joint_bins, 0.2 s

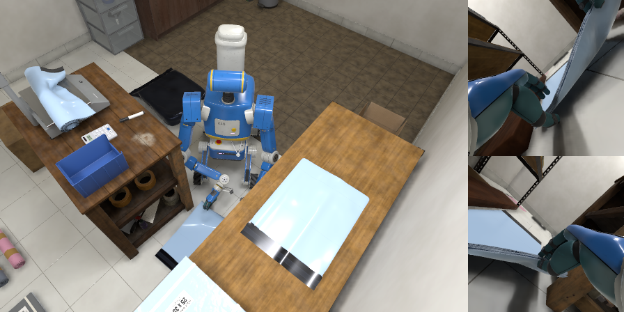R joints 30 19 -75 86 -29 -102 110, 507 -94 118, 40 -29 -87, 72 -49 50, 6, tips 14 36 123, 21 55 127, 4 59 127. L joints 14 16 -30 58 140 -14 -122, 593 89 34, 46 -31 -83, -69 47 -55, 48, tips 14 -14 124, 21 -78 126, 4 -77 126. Torso joints 24. Base. Camera 1324 123 1967, -56 -4 -83, -8 100 1

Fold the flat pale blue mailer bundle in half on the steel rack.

128 128 128 128 128 128 128 0 128 128 128 128 128 128 128 128 128 132 119 134 119 126 125 123 127 129 127 128 128 128 128 128 128 128 128 128 128 128
